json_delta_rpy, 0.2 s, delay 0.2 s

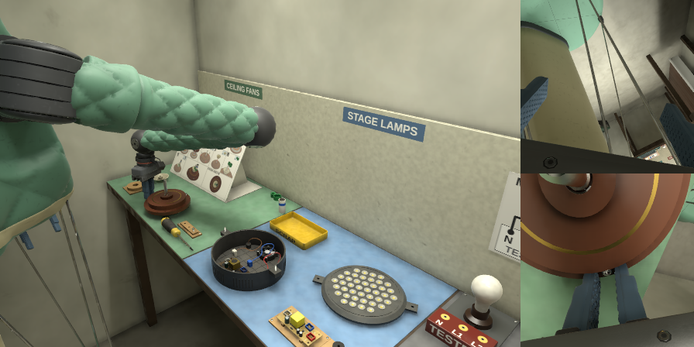R 570 108 44, -8 -1 -100, -99 -13 8, 16. L 244 278 -8, -16 -65 -74, 51 -70 50, 110. Base. Camera -295 -895 679, 79 46 -41, 50 -87 -2

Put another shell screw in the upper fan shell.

{"right": {"position": {"x": 0.5, "y": -0.1, "z": 8.1}, "grip": 0.21}}
